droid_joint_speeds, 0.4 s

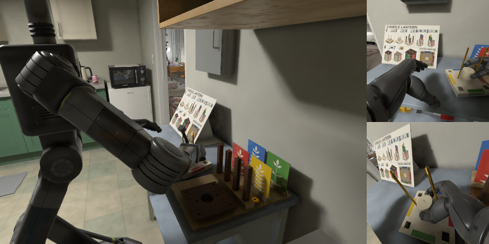R joints 47 40 -84 89 57 -8 64, 461 -30 69, -11 78 -62, 99 13 -1, 47, tips 15 15 125, 24 76 126, 6 77 126, -10 43 56, -22 42 51. L joints -30 19 -10 130 -4 -31 61, 339 155 111, 46 -52 -71, -88 -39 -29, 96, tips 15 12 123, 21 -106 124, 4 -106 125, -13 -107 122, -28 -104 102. Torso joints 396. Base. Camera 94 -794 540, 38 86 -35, 91 -42 -2

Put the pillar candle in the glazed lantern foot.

[0.00, 0.00, 0.00, 0.00, 0.00, 0.00, 0.00, 0.35, 0.001, -0.014, 0.000, 0.000, 0.024, 0.000, 0.000, 0.024, 0.000, 0.001, -0.005, 0.011, -0.001, -0.003, 0.007, 0.00, 0.00, 0.00, 0.00, 0.00, 0.00, 0.00, 0.00, 0.000, 0.000, 0.000, 0.000, 0.000, 0.000, 0.000, 0.000, 0.000, 0.000, 0.000, 0.000, 0.000, 0.000, 0.000, 0.000, 0.000, 0.000, 0.000]
